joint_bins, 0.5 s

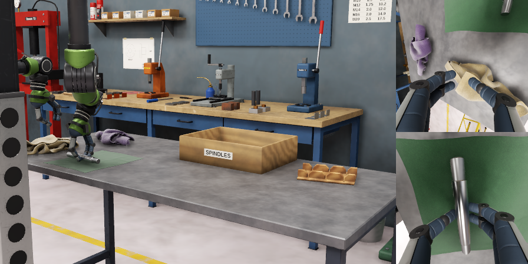R joints -44 -5 85 25 -105 45, 266 11 27, 7 0 -100, 100 -1 7, 18, tips 0 -17 145, 12 18 146, -12 18 146. L joints 6 -32 125 -1 -104 -7, 304 241 145, 48 0 -88, -88 0 -48, 23, tips 0 20 146, 12 -19 147, -12 -20 146. Torso joints 839. Base. Camera -970 -1495 458, 78 60 -17, 61 -80 0

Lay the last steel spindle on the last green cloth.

130 132 120 129 127 126 6 128 128 128 128 128 128 128 128 128 128 128 128 128 128 128 47 128 128 128 128 128 128 128 128 128 128 128 128 128
